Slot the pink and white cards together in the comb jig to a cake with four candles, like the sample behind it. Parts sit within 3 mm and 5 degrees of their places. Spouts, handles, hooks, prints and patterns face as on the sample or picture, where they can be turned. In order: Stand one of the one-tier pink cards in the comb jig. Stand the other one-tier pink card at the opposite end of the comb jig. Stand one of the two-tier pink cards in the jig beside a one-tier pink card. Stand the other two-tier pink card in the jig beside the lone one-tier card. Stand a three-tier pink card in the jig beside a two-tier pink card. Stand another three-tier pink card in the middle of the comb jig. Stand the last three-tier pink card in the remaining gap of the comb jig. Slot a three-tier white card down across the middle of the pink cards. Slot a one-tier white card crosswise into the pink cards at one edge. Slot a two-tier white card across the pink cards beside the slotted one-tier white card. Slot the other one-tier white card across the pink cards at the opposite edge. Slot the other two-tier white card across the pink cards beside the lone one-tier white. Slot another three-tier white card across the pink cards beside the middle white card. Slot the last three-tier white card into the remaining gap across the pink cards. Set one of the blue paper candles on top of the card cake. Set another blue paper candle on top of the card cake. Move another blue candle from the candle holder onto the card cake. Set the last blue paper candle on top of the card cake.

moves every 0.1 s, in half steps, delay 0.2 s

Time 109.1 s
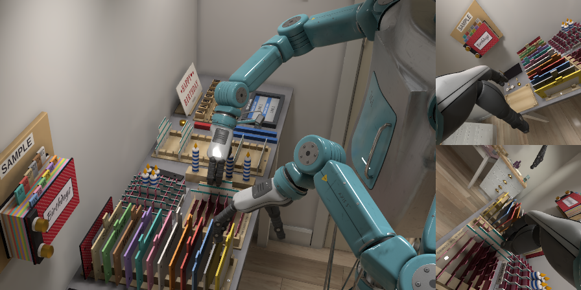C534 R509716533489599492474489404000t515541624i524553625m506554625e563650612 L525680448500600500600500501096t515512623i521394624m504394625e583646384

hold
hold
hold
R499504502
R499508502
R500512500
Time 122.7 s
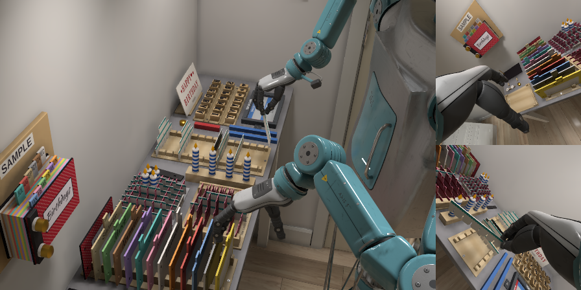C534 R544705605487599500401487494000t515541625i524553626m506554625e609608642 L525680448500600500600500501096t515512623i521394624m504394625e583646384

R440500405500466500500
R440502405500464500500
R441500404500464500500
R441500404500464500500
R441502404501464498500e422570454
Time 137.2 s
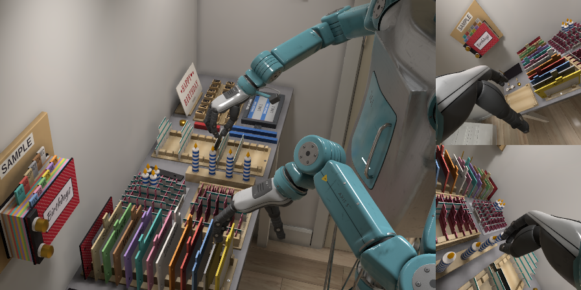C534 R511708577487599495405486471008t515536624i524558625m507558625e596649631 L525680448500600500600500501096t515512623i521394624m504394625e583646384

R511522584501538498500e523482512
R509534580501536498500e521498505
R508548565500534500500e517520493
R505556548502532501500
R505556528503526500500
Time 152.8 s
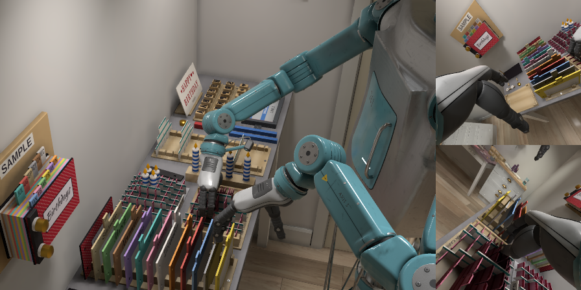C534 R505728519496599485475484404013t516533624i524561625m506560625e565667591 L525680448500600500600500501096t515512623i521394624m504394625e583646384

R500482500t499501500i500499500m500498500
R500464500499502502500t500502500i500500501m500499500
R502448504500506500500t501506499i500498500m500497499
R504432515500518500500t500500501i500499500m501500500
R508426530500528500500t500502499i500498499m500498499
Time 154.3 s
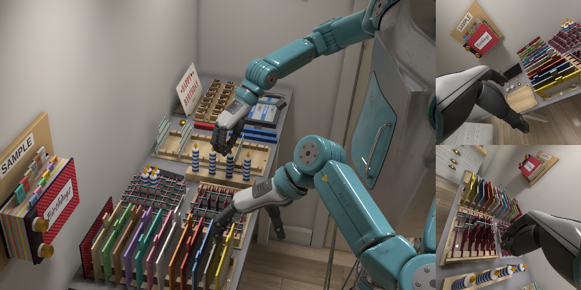C534 R516708559489599490423485438002t516539623i523557625m506556625e590655626 L525680448500600500600500501096t515512623i521394624m504394625e583646384

R525500596500538500500
R525500596501538498500e546442533
R526502597501538498500
R526506597501538498500
R525512596500538500500
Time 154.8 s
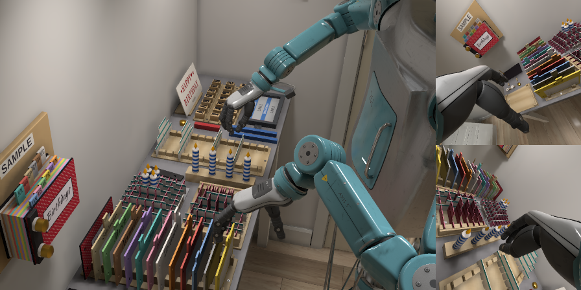C534 R522708585486599495407485467007t515536624i524558625m506558625e605642636 L525680448500600500600500501096t515512623i521394624m504394625e583646384

R523520595500538500500
R525536589501538498500
R522552579501538498500
R518568562500538500500
R511574540500534500500
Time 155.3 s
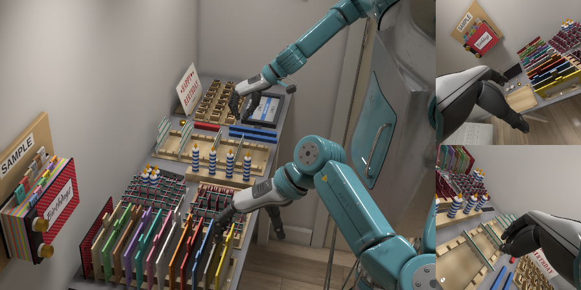C534 R529714610486599500401486500008t515536624i524558625m506558625e613631640 L525680448500600500600500501096t515512623i521394624m504394625e583646384

R507570517501526498500
R502558504501520498500
R501542498
R500526497
R500512500
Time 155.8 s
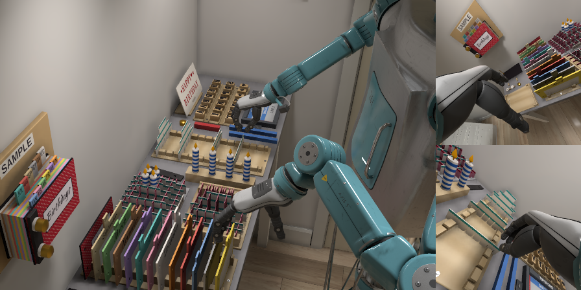C534 R531731617487599503404487525008t515536624i524558625m506558625e621650633 L525680448500600500600500501096t515512623i521394624m504394625e583646384

R500504500
hold
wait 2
R499504502
R499510502500502500500
R499516502
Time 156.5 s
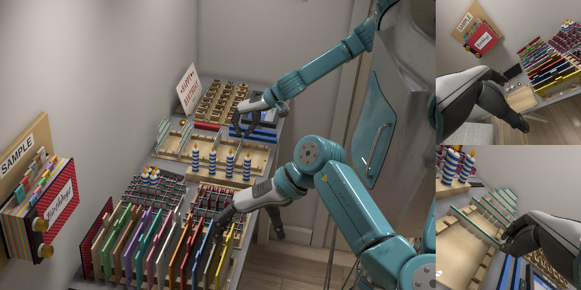C534 R531734617487599503404487525008t515536624i524558625m506558625e621654630 L525680448500600500600500501096t515512623i521394624m504394625e583646384

R500516500
R500514500
R500512500
hold
R500502500
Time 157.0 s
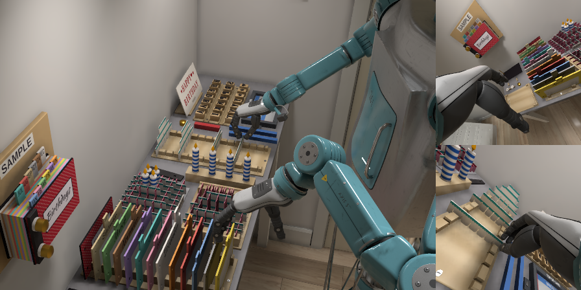C534 R531737617487599503404486525008t515536624i524558625m506558625e621656629 L525680448500600500600500501096t515512623i521394624m504394625e583646384

hold
Rt500504500i500496500m500495500
hold
Rt500504500i500495500m500495500
Rt500504500i500495500m500496500
Rt500501499i500500499m500499499
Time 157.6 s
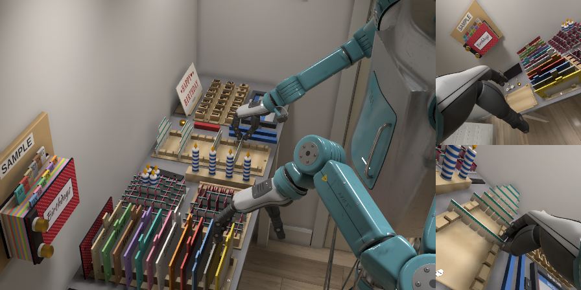C534 R531738617487599503404487525001t515539624i524555625m506554626e621657628 L525680448500600500600500501096t515512623i521394624m504394625e583646384

Rt501505498i499499499m500497498
Rt501509496i499498498m499496497
Rt501509497i499497499
hold
hold
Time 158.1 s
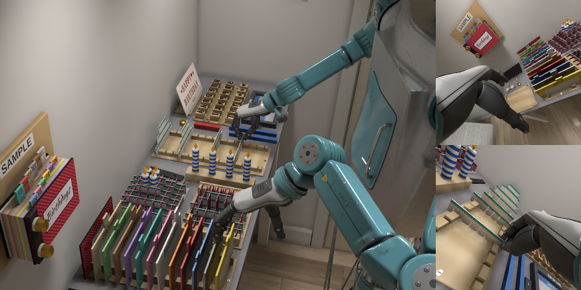C534 R531738617487599503404487525000t515540623i523553625m506553625e621657628 L525680448500600500600500501096t515512623i521394624m504394625e583646384

R500494500e495492507
R500486500
R500476500
R500472500
R500474500
R500482500
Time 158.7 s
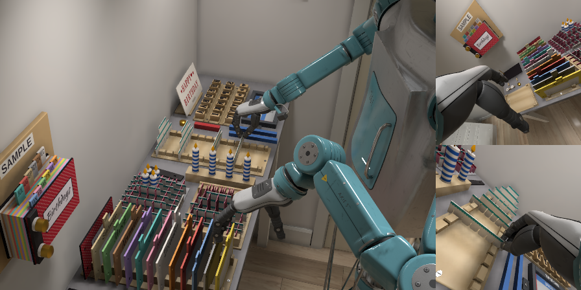C534 R531735617487599503404486525000t515540624i523553625m506553625e621655630 L525680448500600500600500501096t515512623i521394624m504394625e583646384

hold
R500498500
hold
hold
hold
Re507510493
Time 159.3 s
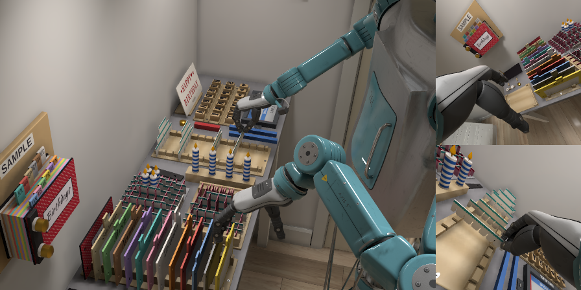C534 R531731617487599503404487525000t515541624i523553625m506553625e621652632 L525680448500600500600500501096t515512623i521394624m504394625e583646384

Re521528481
Re530542468
Re532546462
Re530548455
Re528550451
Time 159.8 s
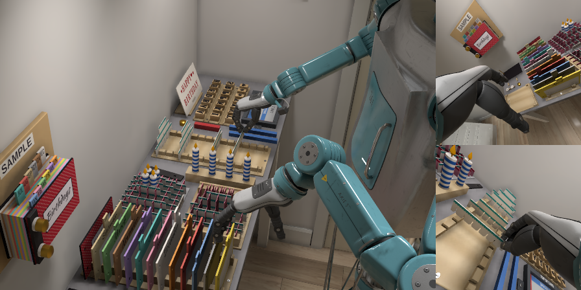C534 R531731617487599503404487525000t515541624i523553625m506553625e624656628 L525680448500600500600500501096t515512623i521394624m504394625e583646384

Rt500507498e524550446
R500496500502498501500e516536460
R500488500502496501500e508510489
R500478500500490500500e503484517
R499466502500484500500e499462536
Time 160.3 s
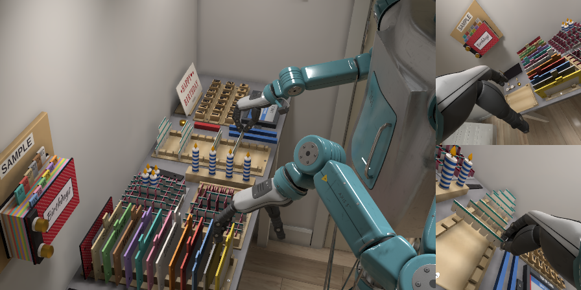C534 R531731617487599503404486525000t515540624i523553625m506553625e631668616 L525680448500600500600500501096t515512623i521394624m504394625e583646384

R498450499500478500500
R498438496500474500500
R494428488500468500500
R490424480500466500500
R483428466498464499500
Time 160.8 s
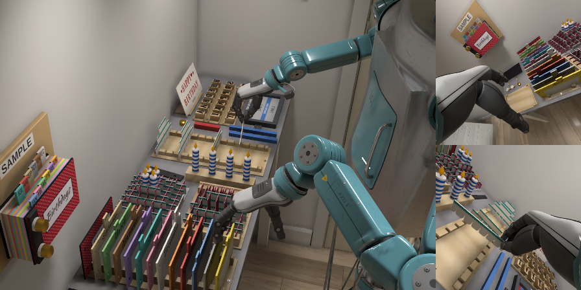C534 R530718617486599501401486507000t515540624i523553625m506553625e630657626 L525680448500600500600500501096t515512623i521394624m504394625e583646384

R476440448498462499500
R468460435498462499500
R465480428499464502500e434472514
R465494428499464502500e445514498
R465500426498464499500e447544484
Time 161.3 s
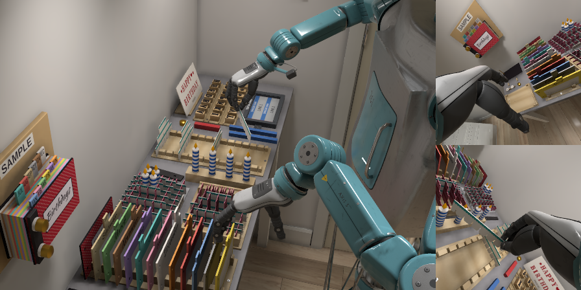C534 R524703604487599496405487473000t515540624i523553625m506553625e618636639 L525680448500600500600500501096t515512623i521394624m504394625e583646384

R463500424498464499500e449558476
R462498422499462502500
R461498421499462502500
R462498422499462502500
R462500422500462500500
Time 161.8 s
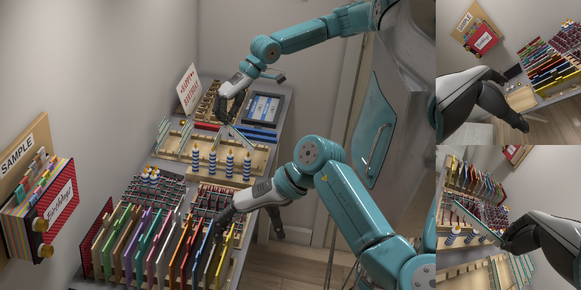C534 R515703584489599492419486444000t515540624i523553625m506553625e604646635 L525680448500600500600500501096t515512623i521394624m504394625e583646384

R461500423500464500500
R461504423499464502500
R465512426499464502500
R469528434500464500500
R473548444500464500500
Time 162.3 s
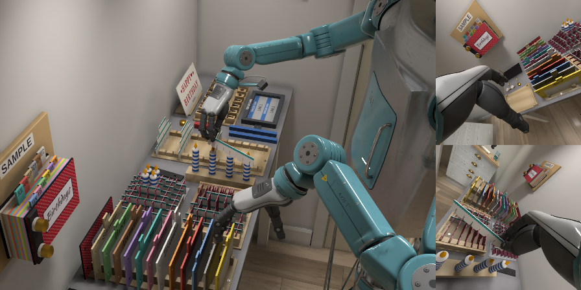C534 R505704563492599488442485420000t515540624i523553625m506553625e587658622 L525680448500600500600500501096t515512623i521394624m504394625e583646384

R480564459500464500500
R489570477499466502500
R494564491499472502500
R498554499500478500500
R500540500502484501500t499508497i499496499m500496499
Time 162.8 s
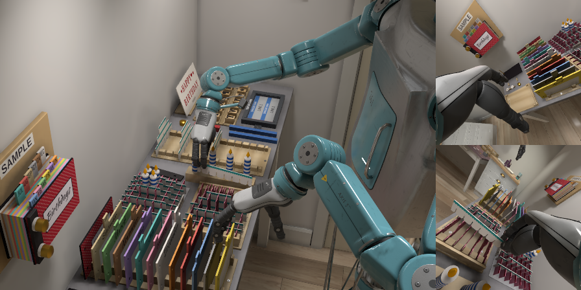C534 R500716552496599486468485406000t515540624i523553625m506553625e573664607 L525680448500600500600500501096t515512623i521394624m504394625e583646384

R500530500
R499518502
R500508503
hold
R500500500
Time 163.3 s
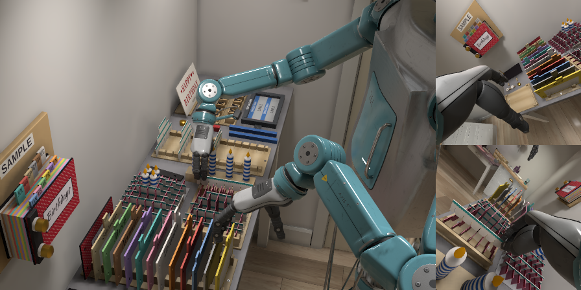C534 R500726552498599485479485403000t514541624i523553625m506553625e569666600 L525680448500600500600500501096t515512623i521394624m504394625e583646384

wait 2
R500502500500502500500
R500504500500504500500
R500506500500504500500
R500506500
R500506500
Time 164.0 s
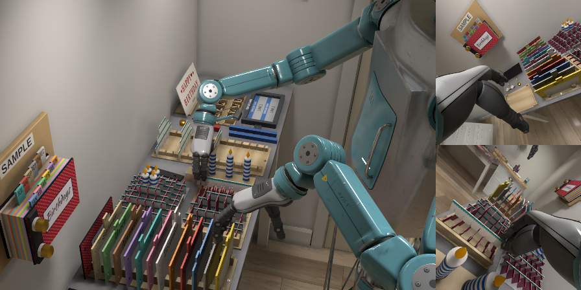C534 R500727552497599486478485404000t514540624i523553625m506553625e569666600 L525680448500600500600500501096t515512623i521394624m504394625e583646384

R500502500
hold
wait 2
R500502500
R502506501
R503510500499502502500
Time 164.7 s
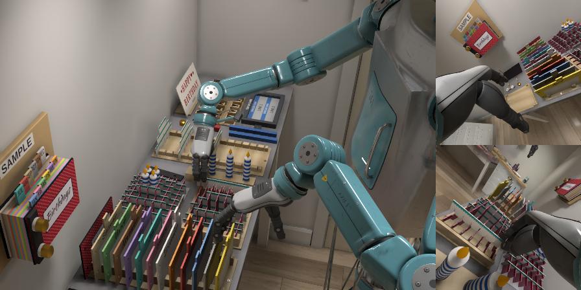C534 R500728552497599486477485404000t514540624i523553625m506553625e570667600 L525680448500600500600500501096t515512623i521394624m504394625e583646384

R500510500
R500510500
R500510500
R500512500
R500510500
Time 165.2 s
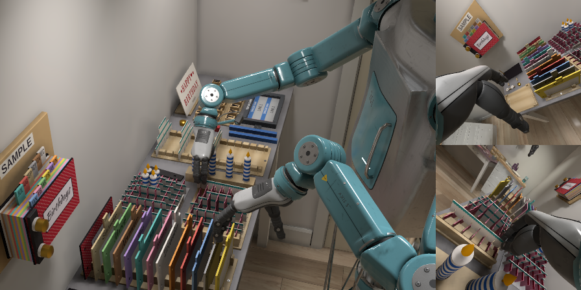C534 R500730552496599485476485404000t514540624i523553625m506553625e570668599 L525680448500600500600500501096t515512623i521394624m504394625e583646384

R500508500
hold
Rt501508498m500496498
hold
hold
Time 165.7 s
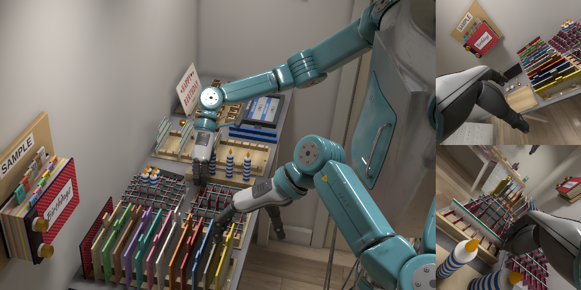C534 R500732552496599485476485404000t514540624i523553625m506553625e570668598 L525680448500600500600500501096t515512623i521394624m504394625e583646384

hold
R503502500502500501500
R501504498503500502500
R500506500
R500508500
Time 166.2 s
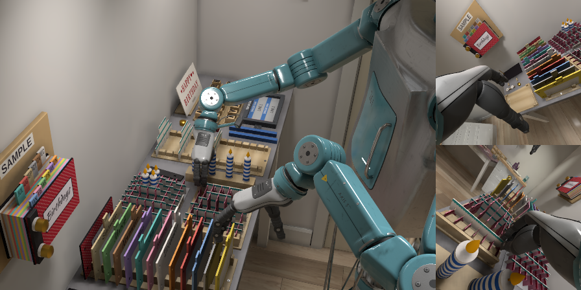C534 R500733552496599486476485404000t515540624i523553625m507553625e570668598 L525680448500600500600500501096t515512623i521394624m504394625e583646384

R500510500
R503510500
hold
hold
Rt501511496i500496498m499494497
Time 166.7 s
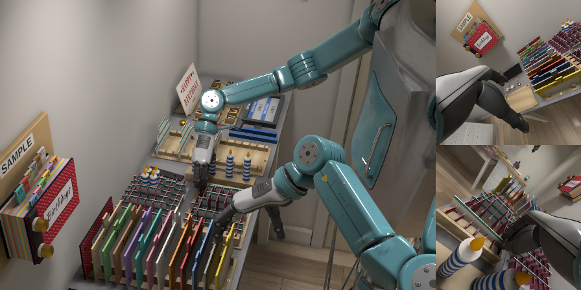C534 R500734552495599486476486404000t514540624i523553625m507553625e570669598 L525680448500600500600500501096t515512623i521394624m504394625e583646384

R503502500502500501500t503520491i498491496m499490494
R503500500503500502500t504527486i497488494m499486492
R503498500503500502500t504527486
R501496498502500504500i497487494m500485492
R498496499502500504500m504486492
R500496500502500504500t505527487
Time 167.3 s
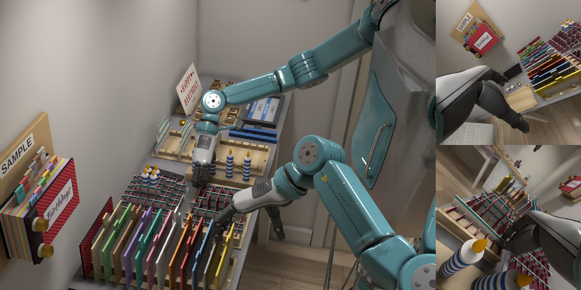C534 R500734552494599488477487404000t513542623i522552624m501552625e571669598 L525680448500600500600500501096t515512623i521394624m504394625e583646384

R500496500
R500498500502500504500
R500498500
R500496500502500504500
hold
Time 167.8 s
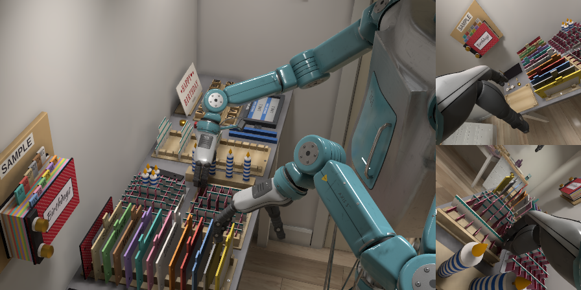C534 R500733552491599490477488403000t514542623i521552625m504552625e572669600 L525680448500600500600500501096t515512623i521394624m504394625e583646384

R500498500502500504500
hold
hold
hold
hold
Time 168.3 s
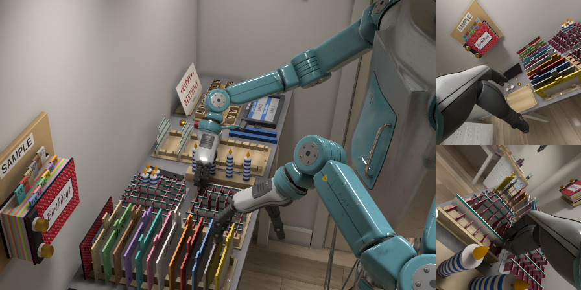C534 R500733552488599491478489403000t514542623i521552625m504552625e573669601 L525680448500600500600500501096t515512623i521394624m504394625e583646384

R499502502
R499504502499500502500t503526487m501485491
R500508500
R500508500
hold
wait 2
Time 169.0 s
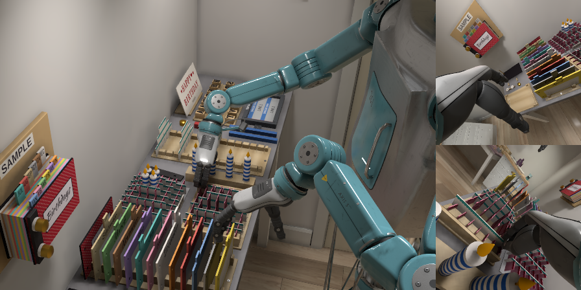C534 R500734552488599491478488403000t513542623i521552625m504552625e573669600 L525680448500600500600500501096t515512623i521394624m504394625e583646384

Rt502520491i500489495m501488493
Rt501507498i500497499m501496498
Rt500499500i499501500m500501500
Rt500499500
Rt500499500i499502500m499502500
Rt500499500i500502500m499502500
Rt500495500i500505500m500506500
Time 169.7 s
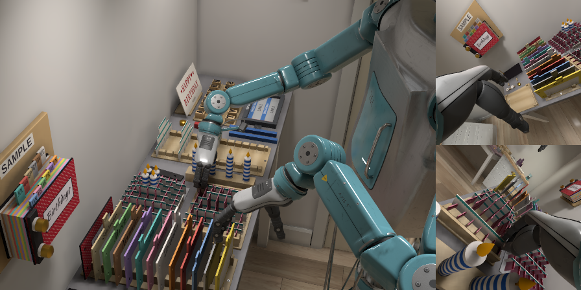C534 R500734552487599491478488403000t513540624i521554625m504554626e573669600 L525680448500600500600500501096t515512623i521394624m504394625e583646384

Rt501494500i502505500m501505500
Rm502504500
Ri502502501m502502500
hold
hold
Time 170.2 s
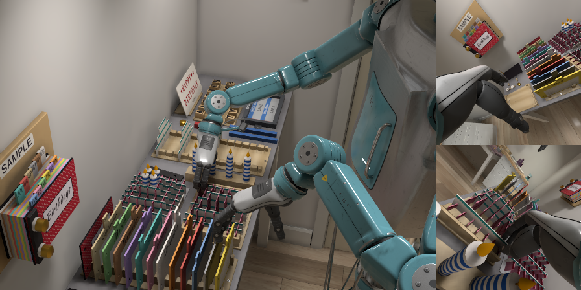C534 R500734552487599491478488403011t514534624i522560625m505560625e573669600 L525680448500600500600500501096t515512623i521394624m504394625e583646384

Rt501500501i501500500
R500496500
R500488500
R500478500501500498500
R502468501501500496500
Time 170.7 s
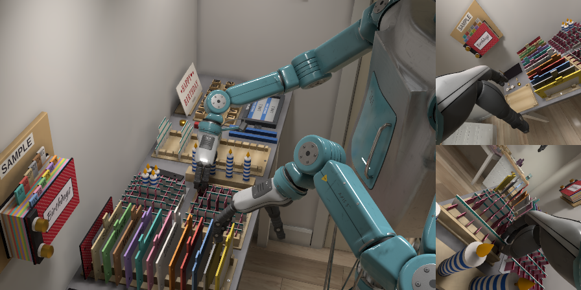C534 R500734552487599491478488403013t515533625i524560626m506561625e573669600 L525680448500600500600500501096t515512623i521394624m504394625e583646384

R513468506499500494500
R531482512497500493500
R546496508499502492500
R554500497500502493500
R551504490499500494500
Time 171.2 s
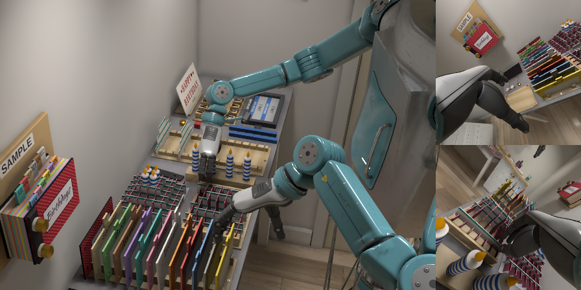C534 R503728553491599491477489403012t515533625i524560626m506561625e575668605 L525680448500600500600500501096t515512623i521394624m504394625e583646384

R545510488499500494500
R532514493499502494500
R517516497
R504512498
hold
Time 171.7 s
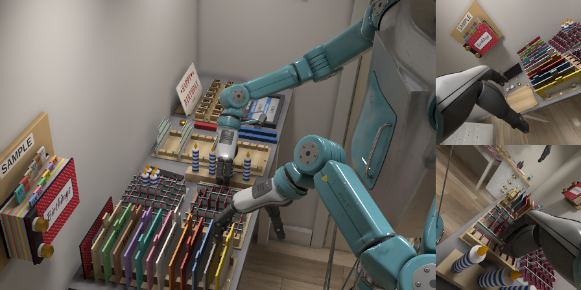C534 R516730552497599490475490404012t515533625i524560626m506561625e583669610 L525680448500600500600500501096t515512623i521394624m504394625e583646384

R500502500
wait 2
R500502500
R500506500
R500510500
R500512500
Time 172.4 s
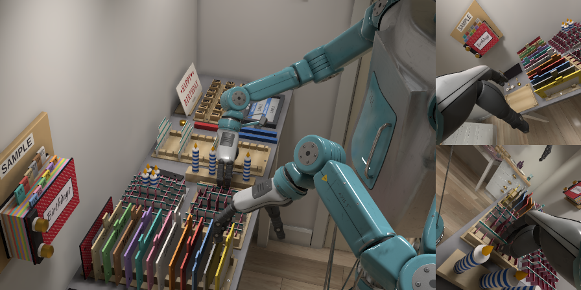C534 R516731551497599490475490404012t515533625i524560626m506561625e583669609 L525680448500600500600500501096t515512623i521394624m504394625e583646384

R500512500
R500512500m501501500
R500512500
R500510500
R500506500
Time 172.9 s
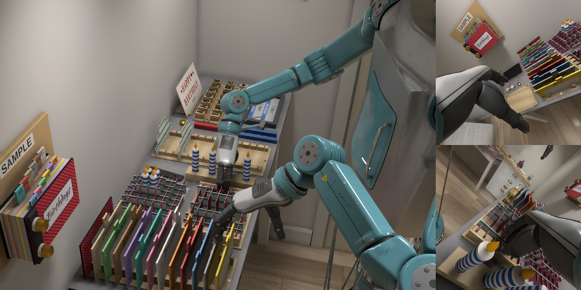C534 R516734551497599490475490404012t515533625i524561626m506560625e583670608 L525680448500600500600500501096t515512623i521394624m504394625e583646384

R500504500
Rt500499500
Rm499500501
hold
Rt500499500
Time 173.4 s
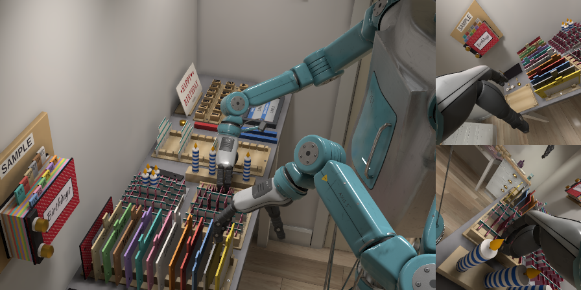C534 R516735551497599490475490404012t515533625i524561626m507561625e583671607 L525680448500600500600500501096t515512623i521394624m504394625e583646384

R500502500
R500494500
R500482500
R500462500m501501500e496482519
R499448502t500503500i500498500m501498500
R499440502498502499500t500505499i500497499m500497499
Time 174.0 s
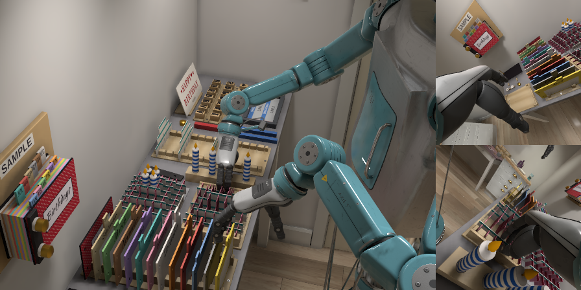C534 R516734551497599490475490404013t515533625i524561626m506560626e583670608 L525680448500600500600500501096t515512623i521394624m504394625e583646384

R499438502498508499500t500502500i500498500
R500438507500520500500m500499500
R500442514500530500500
R498448530500534500500
R497458545500536500500
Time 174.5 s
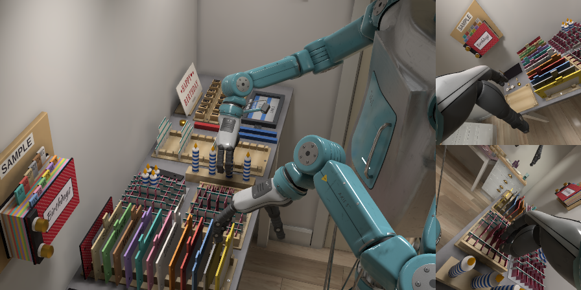C534 R516718552496599490468490406008t515535624i524558626m506558625e584664615 L525680448500600500600500501096t515512623i521394624m504394625e583646384

R497472557499536502500
R496484561497538500500
R495492565498538499500
R497498566500536500500
R497502566502536501500
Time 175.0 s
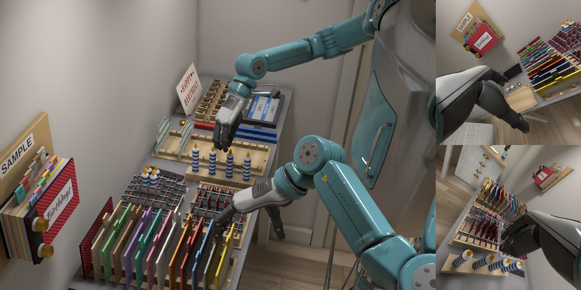C534 R515709564493599492439489421008t515535625i524558626m507558626e593658625 L525680448500600500600500501096t515512623i521394624m504394625e583646384

R497502566499538502500
R494500567499538502500
R495500565500536500500
R495502565500536500500
R497504566502538501500
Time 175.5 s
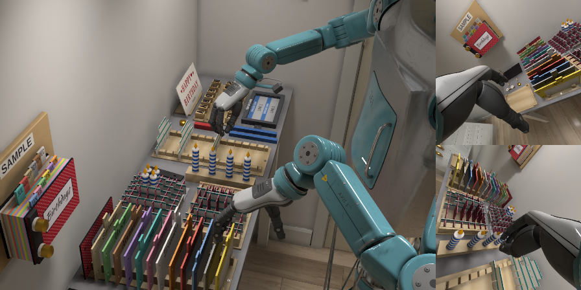C534 R514708582490599494417488446008t515535625i524558626m507558626e602652631 L525680448500600500600500501096t515512623i521394624m504394625e583646384

R497506566502538501500
R495510565500538500500
R495516565500538500500
R496520564500538500500
R497528557500536500500
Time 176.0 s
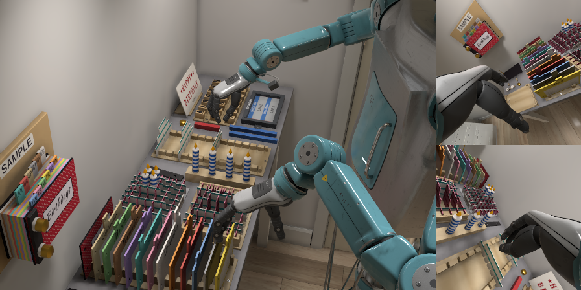C534 R513709599488599497403488477008t515535625i524558626m507558626e608651632 L525680448500600500600500501096t515512623i521394624m504394625e583646384

R496536551502536501500
R498544540502536501500
R499548529500532500500
R500546514500524500500
R499538504502518501500
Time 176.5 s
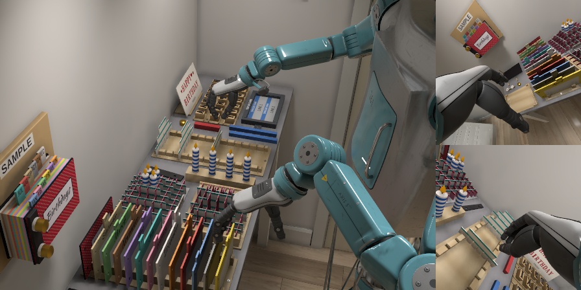C534 R512718614487599501401487511008t515535625i524558626m507558626e612660626 L525680448500600500600500501096t515512623i521394624m504394625e583646384

R500530500502510501500
R500522500
R500514500
R500504500500500500500
hold
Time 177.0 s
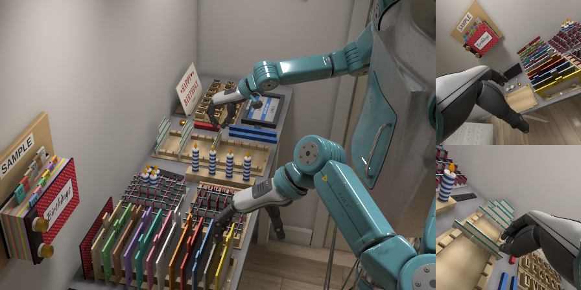C534 R512726616487599503404487524008t515535625i524558626m507558626e612669619 L525680448500600500600500501096t515512623i521394624m504394625e583646384

hold
R500500500
R500504500
R502508501500502500500
R502514501
